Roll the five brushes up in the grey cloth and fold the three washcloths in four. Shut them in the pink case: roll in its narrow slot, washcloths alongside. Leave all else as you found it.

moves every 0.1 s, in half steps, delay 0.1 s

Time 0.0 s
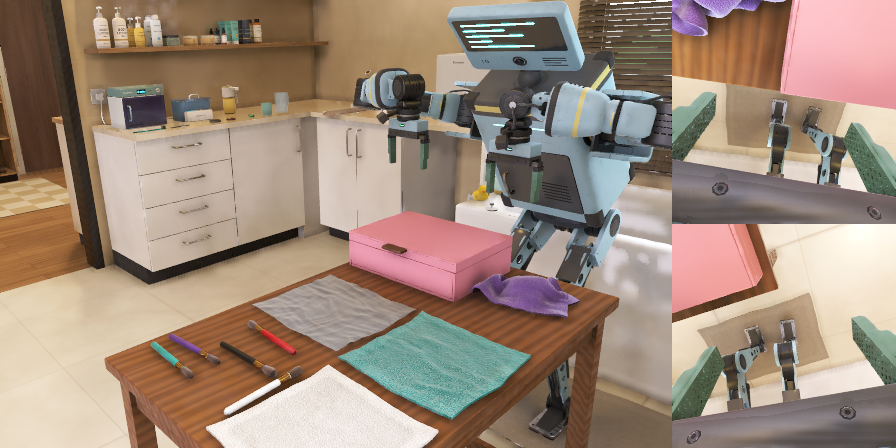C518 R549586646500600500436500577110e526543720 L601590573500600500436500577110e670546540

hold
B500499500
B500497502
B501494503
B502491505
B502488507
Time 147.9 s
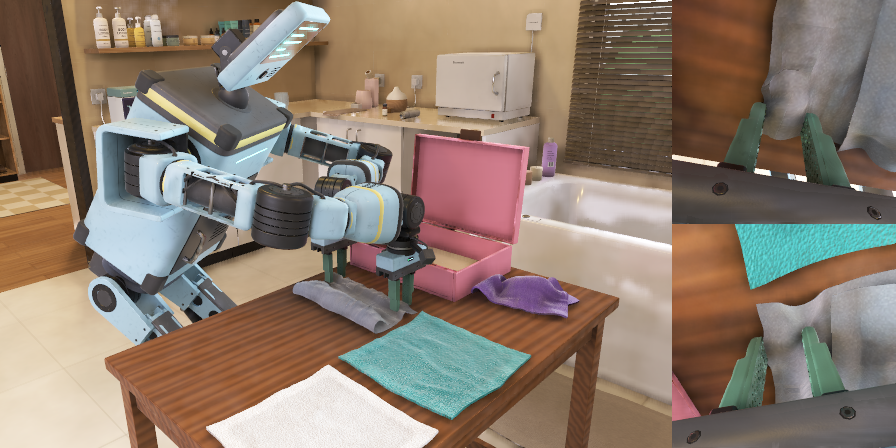C518 R531638529500600500428500431031e474570478 L496638568500600500428500431031e523583640

R500502500 L500502500
hold
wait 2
R500502500 L500502500
R500504500 L500504500
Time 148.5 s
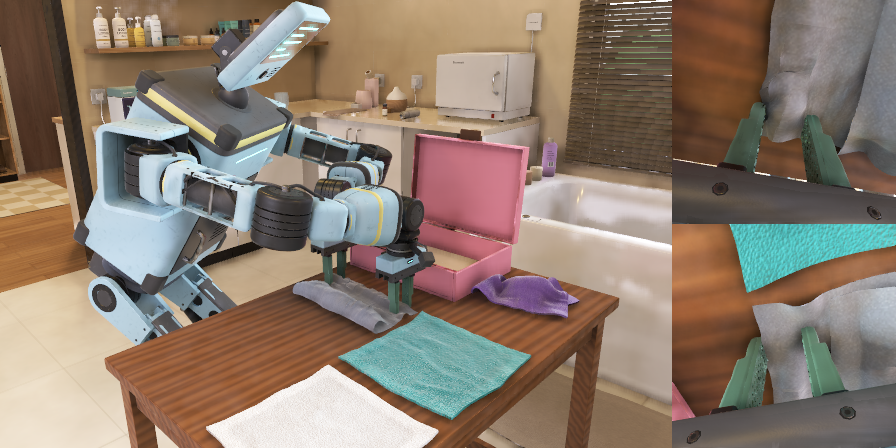C518 R531639528500600500428500431031e474570478 L496639567500600500428500431031e523583640

R500506500 L500506500
R500506500
R500508500 L500506500
R498508499500500500494 L500506500500500500493
R498506499 L498506499
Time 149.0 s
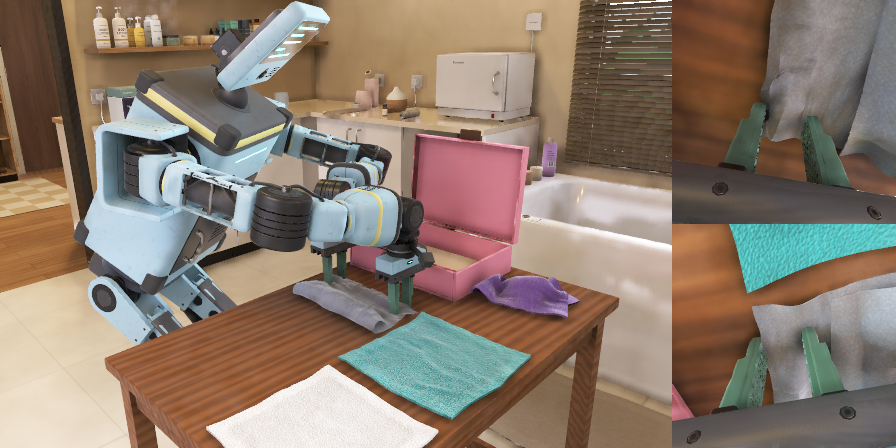C518 R531639529501600500428500431025e474570477 L496640567500600500428500431030e523583640

R497506498499500502494 L498506496500500500490
R496506495
R495506494502500501493 L497504498500500500493
L497506498
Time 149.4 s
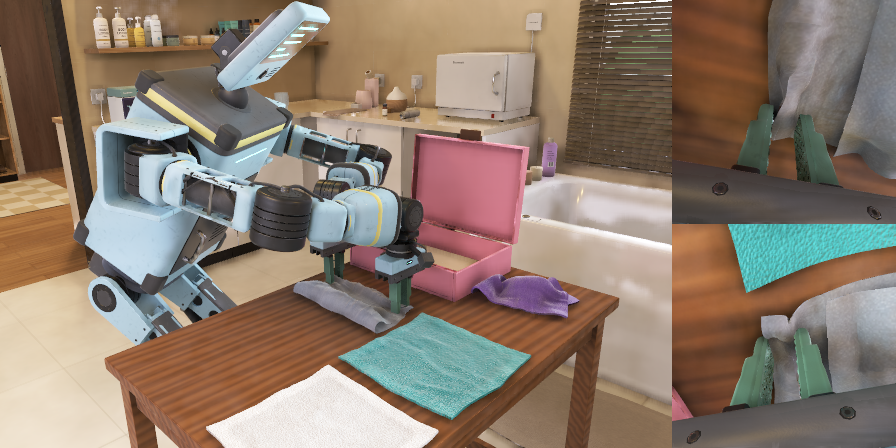C518 R530639528500600500428501431013e474570477 L495640567500600500428500431013e523583639

R495506497499500502494 L497506498500500500493
R493506495499500502494 L495504497500500500494
R492506494 L495506494500500500495
R493506495500500500495
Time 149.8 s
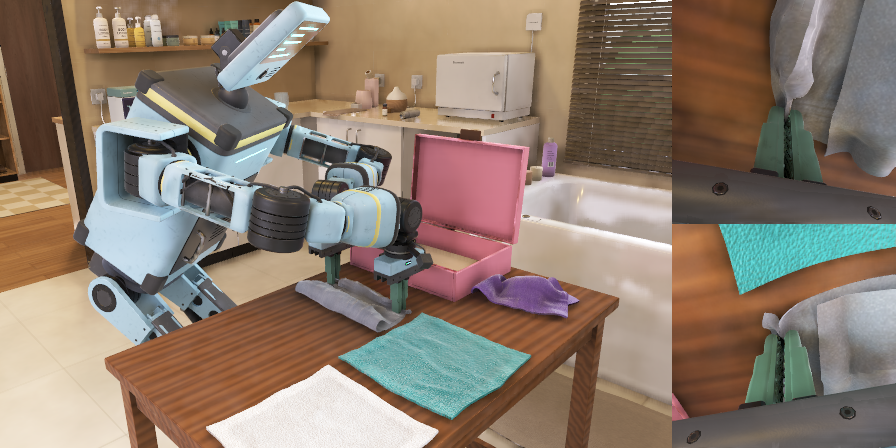C518 R530639527500600500428500431004e473570476 L495640566500600500428500431004e522584638

L497504498
hold
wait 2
R503498499499500502500 L500496500
R504490501 L497488501502500501500
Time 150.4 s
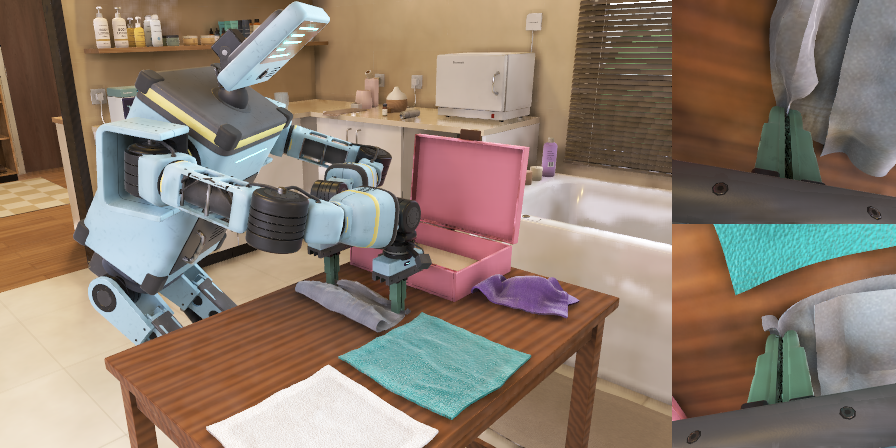C518 R529639527501600500428501431002e473570475 L494640566501600500428500431002e522584638

R505478503 L498478499
R503470502 L497472498
R496468495499500502500 L493468493
R491472489 L488470489
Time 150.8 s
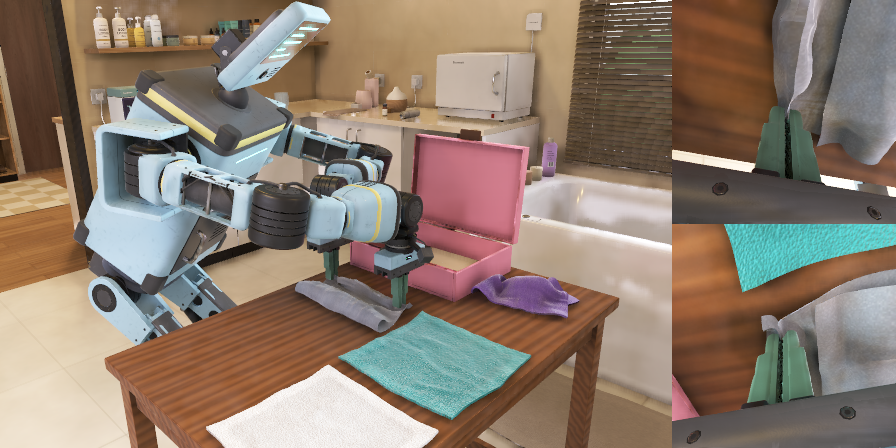C518 R530635527500600500428500431002e473568476 L494635565500600500428500431002e523582637

R484474484 L484474484
R480476484 L481478482
R479478481 L481480482
R480482479 L479482481
